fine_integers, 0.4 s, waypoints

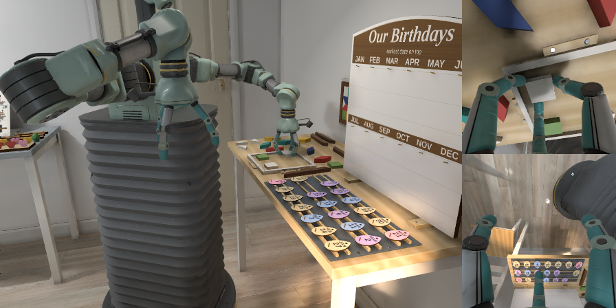R 275 -353 258, 0 0 -100, 0 100 0, 142, tips 0 -82 147, 71 41 147, -71 41 147. L 434 351 25, 2 0 -100, 72 -70 1, 50, tips 0 33 146, 29 -17 147, -28 -16 147. Base. Camera 604 -1030 468, -28 91 -31, 96 28 -4
27547,-35315,25762,3,-31394,-12,14210,0,-8183,14668,7069,4081,14674,-7072,4081,14673,43440,35069,2489,28887,12187,229,5030,0,3324,14637,2937,-1715,14676,-2783,-1618,14652,0,0,0

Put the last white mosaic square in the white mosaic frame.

27555,-35307,25761,4,-31403,-10,14210,0,-8180,14669,7067,4080,14675,-7068,4078,14675,43428,35058,2168,28883,12197,239,5223,0,3490,14647,3097,-1769,14666,-2946,-1675,14666,-4,-2,-3
